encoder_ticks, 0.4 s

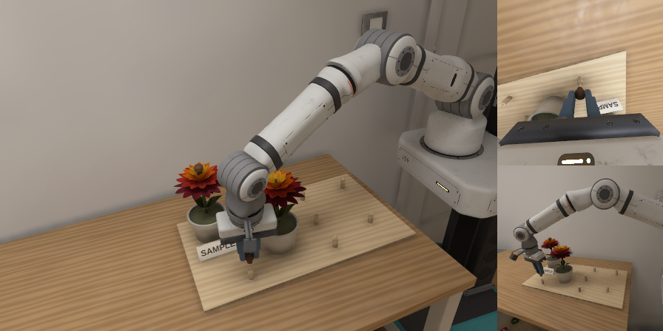R joints -20 59 57 -10 69 119, 728 201 889, -1 -17 -98, 100 -9 0, 19. Torso joints 489. Camera 833 745 1449, -19 -83 -53, -96 27 -8
1825,2717,2692,1937,2832,3397,19,489

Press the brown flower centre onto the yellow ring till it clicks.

1825,2663,2729,1929,2826,3256,0,489
